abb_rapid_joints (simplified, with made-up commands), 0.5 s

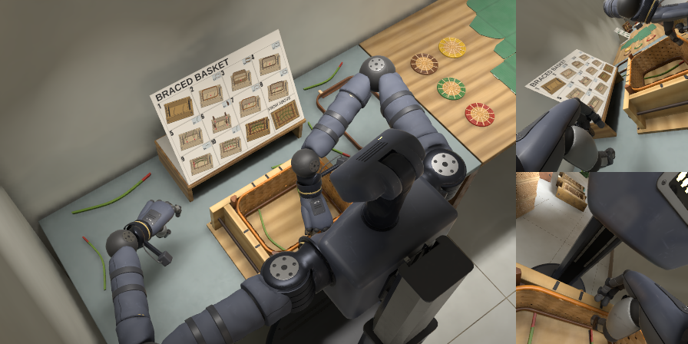R joints 91 19 -105 126 116 -60 -73, 214 -4 907, 2 4 -100, -97 23 -1, 21, tips 15 29 124, 24 64 125, 7 65 125, -10 42 62, -21 38 57. L joints 73 90 -83 110 137 -47 -69, 439 315 960, 14 -28 -95, -40 86 -31, 22, tips 15 -21 124, 15 -73 125, 6 -43 74, -10 -41 66, -21 -39 59. Torso joints 672. Base. Camera -274 554 2410, 42 -30 -86, -59 -81 0
T_ROB_R: MoveAbsJ [91.3,19.2,-105.2,126.4,116.3,-59.7,-72.6], v10, fine, tool0;
T_ROB_R: g_MoveTo 20.7;
T_ROB_R: Set_thumb [15.0,28.6,124.0];
T_ROB_R: Set_index [24.2,64.0,125.0];
T_ROB_R: Set_middle [7.0,64.6,125.3];
T_ROB_R: Set_ring [-10.4,41.9,61.9];
T_ROB_R: Set_little [-21.3,37.9,57.4];
T_ROB_L: MoveAbsJ [72.7,89.7,-83.3,110.0,137.2,-47.1,-69.3], v10, fine, tool0;
T_ROB_L: g_MoveTo 22.3;
T_ROB_L: Set_thumb [14.6,-20.7,124.1];
T_ROB_L: Set_index [15.2,-72.7,125.2];
T_ROB_L: Set_middle [5.9,-43.3,74.0];
T_ROB_L: Set_ring [-9.8,-40.6,65.9];
T_ROB_L: Set_little [-21.0,-39.2,59.3];
Set_torso [671.9];
Set_base [0.0,0.0,0.0];

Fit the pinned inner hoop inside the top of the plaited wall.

T_ROB_R: MoveAbsJ [95.7,20.4,-98.5,127.2,123.8,-64.0,-71.4], v100, fine, tool0;
T_ROB_R: g_MoveTo 20.6;
T_ROB_R: Set_thumb [15.2,28.8,124.0];
T_ROB_R: Set_index [24.1,64.1,125.0];
T_ROB_R: Set_middle [6.9,64.4,125.2];
T_ROB_R: Set_ring [-10.3,41.8,64.7];
T_ROB_R: Set_little [-21.2,38.9,58.7];
T_ROB_L: MoveAbsJ [73.0,89.8,-82.9,110.1,137.1,-47.6,-68.7], v10, fine, tool0;
T_ROB_L: g_MoveTo 22.5;
T_ROB_L: Set_thumb [14.8,-20.7,124.2];
T_ROB_L: Set_index [15.1,-72.3,125.1];
T_ROB_L: Set_middle [5.7,-43.7,73.7];
T_ROB_L: Set_ring [-9.8,-40.7,65.5];
T_ROB_L: Set_little [-21.6,-39.4,59.4];
Set_torso [668.0];
Set_base [0.1,0.0,0.0];
